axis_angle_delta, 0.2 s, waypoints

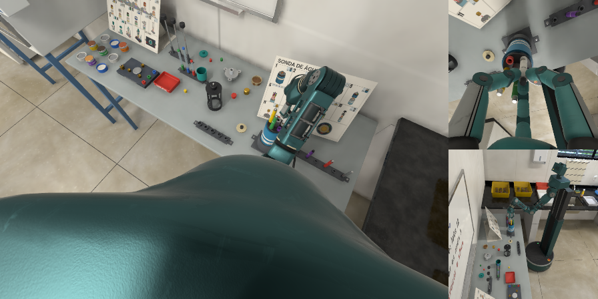R 537 -114 1092, 0 1 -100, -94 -34 -1, 8, tips 0 -13 151, 11 6 151, -10 6 152. Base. Head 15 67. Camera 87 15 1688, 38 10 -92, 25 -97 0

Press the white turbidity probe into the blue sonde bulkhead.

position: -0.1 0.0 -0.8; rotation: -0.27 0.85 0.46 0.1; gripper: 0.0; thumb: 0.0 1.7 -1.0; index: -2.1 -1.3 -1.5; middle: 2.2 -1.2 -1.6
base: 0.0 0.0 0.0
